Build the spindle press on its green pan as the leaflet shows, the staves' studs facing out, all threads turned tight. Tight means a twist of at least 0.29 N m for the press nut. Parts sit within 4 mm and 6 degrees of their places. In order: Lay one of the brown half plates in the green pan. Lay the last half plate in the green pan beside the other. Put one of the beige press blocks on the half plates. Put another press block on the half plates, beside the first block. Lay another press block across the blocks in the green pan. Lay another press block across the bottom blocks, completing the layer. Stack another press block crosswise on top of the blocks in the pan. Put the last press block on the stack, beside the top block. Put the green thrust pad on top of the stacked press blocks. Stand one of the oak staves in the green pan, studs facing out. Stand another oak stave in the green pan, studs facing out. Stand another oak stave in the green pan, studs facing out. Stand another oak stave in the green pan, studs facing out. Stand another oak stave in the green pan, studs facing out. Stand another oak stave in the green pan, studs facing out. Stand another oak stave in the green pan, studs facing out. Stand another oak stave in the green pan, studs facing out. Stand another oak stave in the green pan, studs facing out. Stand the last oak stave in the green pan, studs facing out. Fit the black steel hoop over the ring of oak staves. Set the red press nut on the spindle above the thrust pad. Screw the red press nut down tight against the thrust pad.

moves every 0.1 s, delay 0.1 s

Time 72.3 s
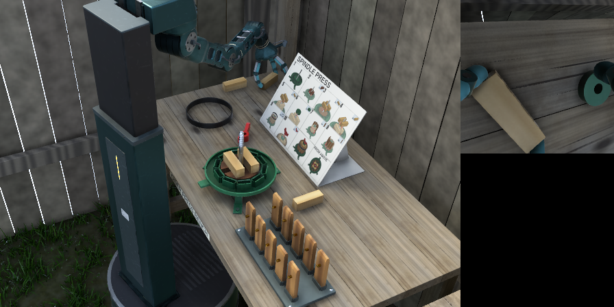C539 R554814765533591475481480404119t500434652i564537653m445532654e500756705

R500496500e500498499
R500489500e500491499
R500482500e500484499
R500476500e500481499
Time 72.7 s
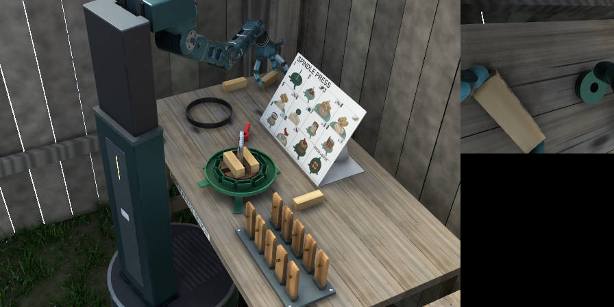C539 R554811765532591475481480404119t500434652i564537653m445532654e500755705

R500475500e500481499
R500478500e500481499
R500482499e500481499
R500482500e500481499
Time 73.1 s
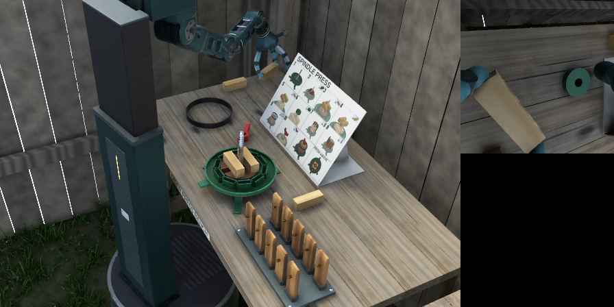C539 R554801765533591475481480404119t500434652i564537653m445532654e500747705

R500481500e500481499
R500480500e500481499
R500481500e500481499
R500482500e500481499
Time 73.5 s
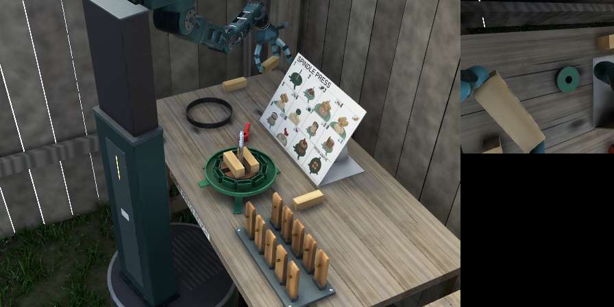C539 R554793765533591475481480404119t500434652i564537653m445532654e500738705

R500481500e500481499
R500481500e500481499
R500485500e500481499
R500492500e500485499
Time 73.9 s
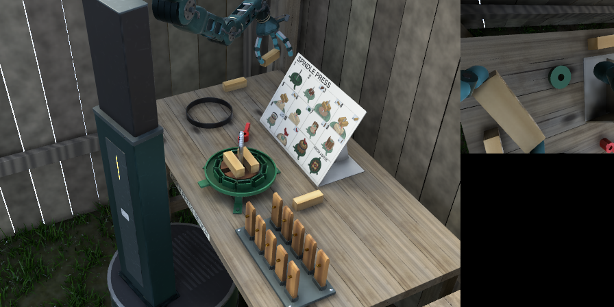C539 R554785765533591475481480404119t500434652i564537653m445532654e500730705

Re500493499
hold
R500500500
hold
